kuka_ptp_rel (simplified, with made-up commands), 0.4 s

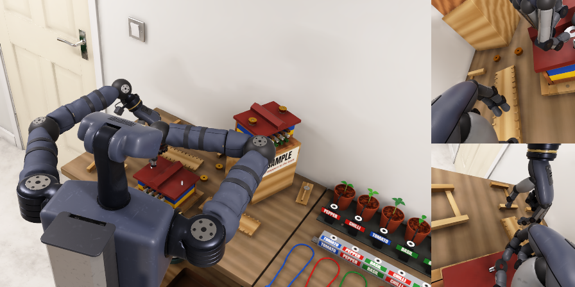R joints 102 16 -94 109 67 -73 74, 478 71 117, -2 0 -100, 90 43 -2, 7, tips 18 31 107, 18 62 108, 7 45 64, -10 42 57, -22 41 52. L joints 85 34 -77 67 111 -74 -52, 627 141 93, 0 0 -100, -14 99 0, 40, tips 15 -20 124, 24 -74 125, 6 -75 125, -10 -40 66, -22 -39 59. Torso joints 618. Base. Camera -672 -394 1153, 78 17 -61, 26 -96 7

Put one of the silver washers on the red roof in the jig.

R: PTP_REL {A1 -0.98, A2 0.01, A3 -0.72, A4 0.20, A5 -1.37, A6 0.47, A7 0.53}
R: GRIP(0.0)
L: GRIP(40.1)
